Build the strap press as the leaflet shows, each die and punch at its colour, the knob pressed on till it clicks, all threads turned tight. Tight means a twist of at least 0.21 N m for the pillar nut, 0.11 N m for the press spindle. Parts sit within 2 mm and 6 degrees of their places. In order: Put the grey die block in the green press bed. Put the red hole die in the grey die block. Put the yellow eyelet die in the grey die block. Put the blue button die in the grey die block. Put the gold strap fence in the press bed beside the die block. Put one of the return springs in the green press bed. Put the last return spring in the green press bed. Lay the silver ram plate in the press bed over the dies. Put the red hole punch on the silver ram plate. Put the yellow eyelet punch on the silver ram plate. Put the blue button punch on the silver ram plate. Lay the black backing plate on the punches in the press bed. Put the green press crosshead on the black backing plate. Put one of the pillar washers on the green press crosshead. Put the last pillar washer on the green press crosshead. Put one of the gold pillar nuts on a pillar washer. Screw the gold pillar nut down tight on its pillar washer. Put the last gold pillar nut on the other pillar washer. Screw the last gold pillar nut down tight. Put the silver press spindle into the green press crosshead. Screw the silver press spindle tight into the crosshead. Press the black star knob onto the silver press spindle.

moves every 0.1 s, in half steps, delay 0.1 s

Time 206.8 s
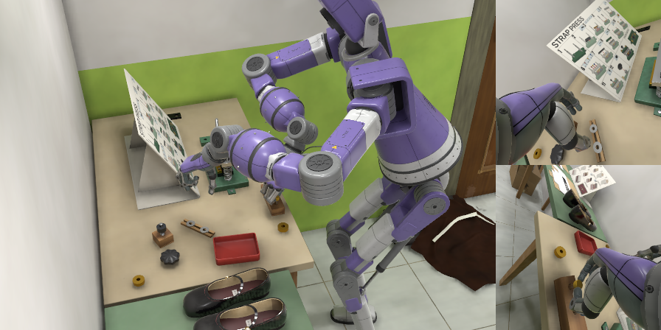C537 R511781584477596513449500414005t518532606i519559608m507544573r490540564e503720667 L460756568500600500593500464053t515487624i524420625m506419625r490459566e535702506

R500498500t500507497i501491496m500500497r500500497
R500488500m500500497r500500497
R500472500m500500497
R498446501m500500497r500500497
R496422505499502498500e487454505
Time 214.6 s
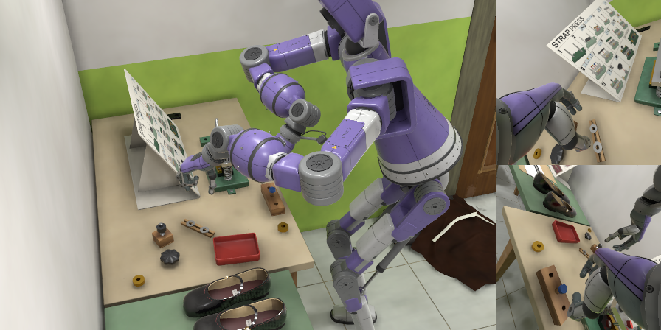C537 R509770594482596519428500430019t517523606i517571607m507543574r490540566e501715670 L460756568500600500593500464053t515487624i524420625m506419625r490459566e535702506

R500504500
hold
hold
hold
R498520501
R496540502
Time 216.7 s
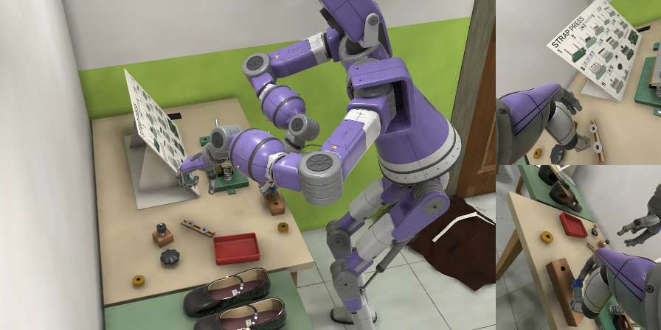C537 R509781594482596519428500430005t518532606i518560608m507543571r490541563e503721670 L460756568500600500593500464053t515487624i524420625m506419625r490459566e535702506

R500488500m500500497r500500497e496488500
R500474500i502491496m500500497e493480499
R500448500m500500497r500500497e489470501
R497428504e488460507
R484416517500504500500m500500497r500501497e488452520
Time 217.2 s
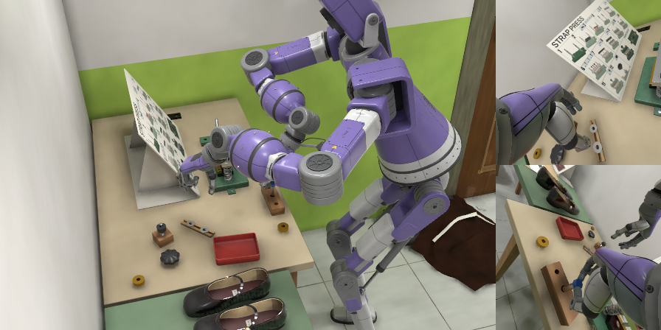C537 R509771595482597519428500430005t518532606i519560608m507543567r490541559e501715671 L460756568500600500593500464053t515487624i524420625m506419625r490459566e535702506

R469414535500510500500e489448538
R453424552498518501500e494454556
R444440564498522501500m500501498r500501498e500460568
R439454572500524500500
R434464576501524502500
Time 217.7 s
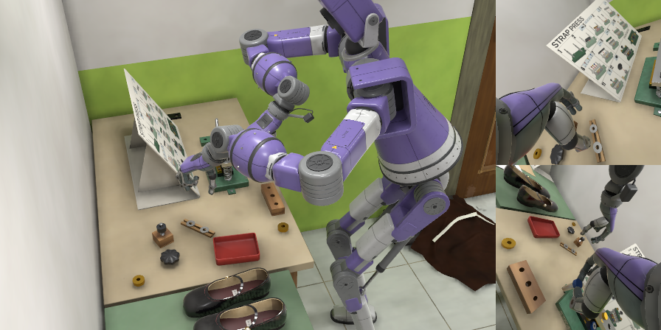C537 R497753609485597520418499442005t518532606i519560608m507544564r490542556e501704686 L460756568500600500593500464053t515487624i524420625m506419625r490459566e535702506

R431474578499524503500
R432484580499526503500
R428490582501528502500e524486566
R432498580501526502500e526488561
R431512578499524503500e528498551
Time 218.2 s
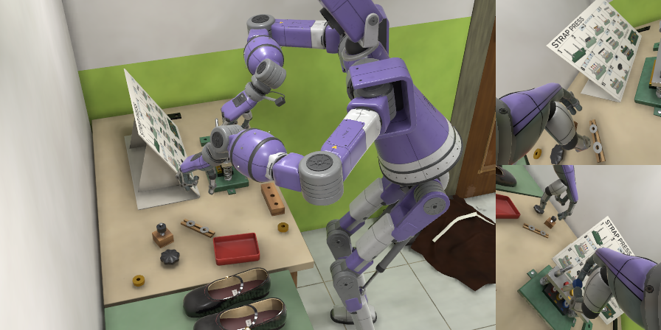C537 R479749631488597523407497463005t518532606i519560608m507544563r490542556e507700705 L460756568500600500593500464053t515487624i524420625m506419625r490459566e535702506

R439524572499522503500e525508543
R457532551501516502500
R477534528501510502500
R492522511
hold
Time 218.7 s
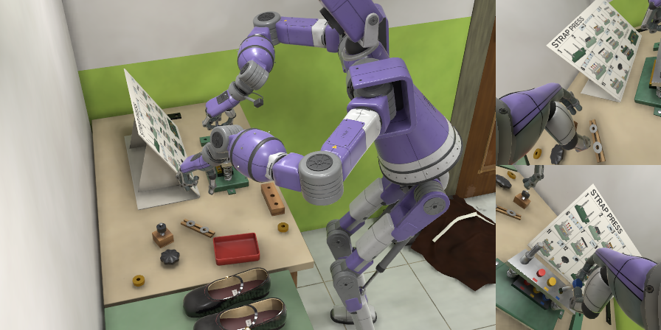C537 R469756642490597524403496475005t518532606i519560608m507544563r490542556e511703711 L460756568500600500593500464053t515487624i524420625m506419625r490459566e535702506

hold
hold
R499500498
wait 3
R502502499
R502506499501500497500
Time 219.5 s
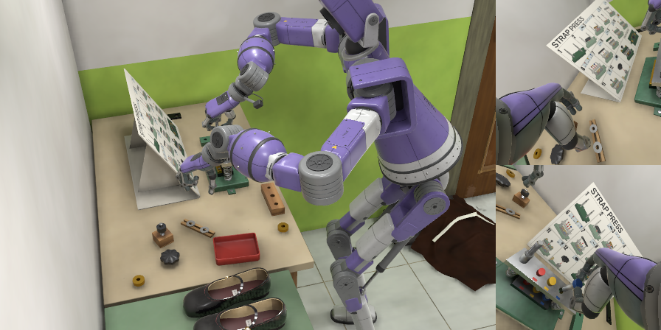C537 R469756642490596524403496475005t518532606i519560608m507544563r490542556e511703711 L460756568500600500593500464053t515487624i524420625m506419625r490459566e535702506

R502510499
R500512500
R500512500
R501512502
R500508500
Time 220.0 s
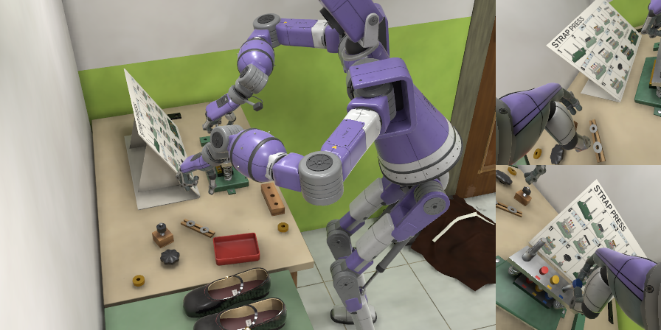C537 R469759642491597525403497475005t518532606i519560608m507544563r490542556e512705711 L460756568500600500593500464053t515487624i524420625m506419625r490459566e535702506

hold
R500500500
hold
hold
R500512500
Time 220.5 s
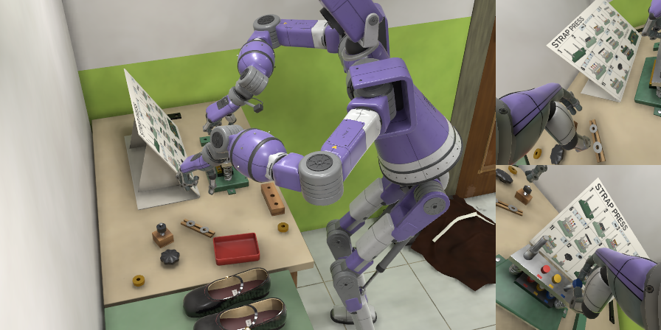C537 R469759642491597525403497475005t518532606i519560608m507544563r490542556e512705711 L460756568500600500593500464053t515487624i524420625m506419625r490459566e535702506

R500526500
R500530500
R500528500
R500522500
R500516500
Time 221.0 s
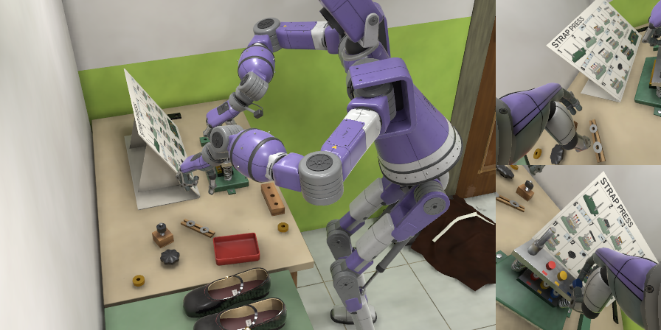C537 R469766642491596525403497475005t518532606i519560608m507544563r490542556e512709710 L460756568500600500593500464053t515487624i524420625m506419625r490459566e535702506

R500508500
Re497494499
hold
Rt500505498i501490495m500501499r499501500
hold
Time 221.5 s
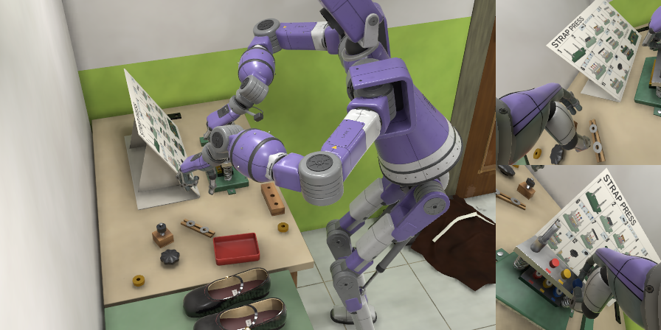C537 R469767642491596524403497475005t518532606i519560608m507544563r490542556e512709710 L460756568500600500593500464053t515487624i524420625m506419625r490459566e535702506

hold
Rt500503499i501495498
Rt500500499i501500500m500499501r501499500
Rt500499500i500501500
Rt500498500i500502500
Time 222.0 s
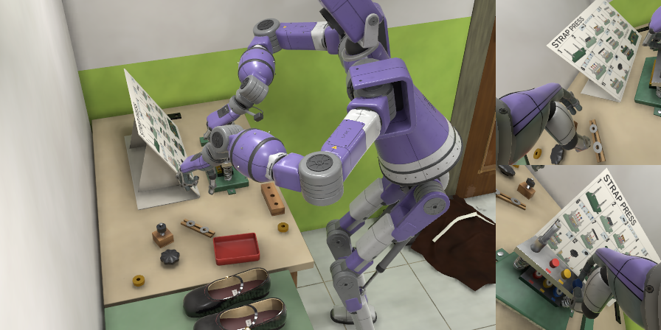C537 R469767642491597525403497475006t518531607i518560608m507545563r490543556e512709710 L460756568500600500593500464053t515487624i524420625m506419625r490459566e535702506

Rt500497500i500502500
Rt500497501i500503500
Rt499492500i499510500m500499504r500499504
Ri498511499m500500506r500498506
Rt499493500i499506499m500499507r500498506
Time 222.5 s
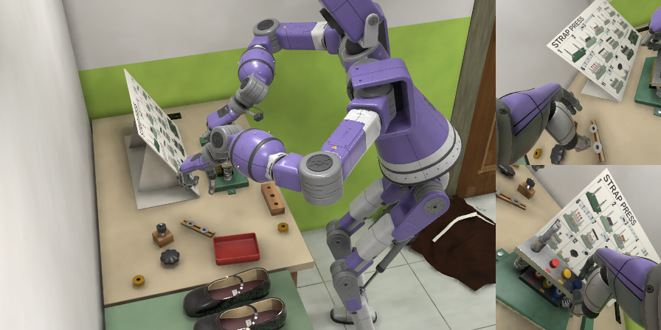C537 R469767642491597524403497475015t517525607i518568608m507544565r490542558e512709710 L460756568500600500593500464053t515487624i524420625m506419625r490459566e535702506

Rt499498500m499500506r500499506
Ri500498501m499500505
Rt500501500r500500503
R500490500i500499500
R500470500r500500501
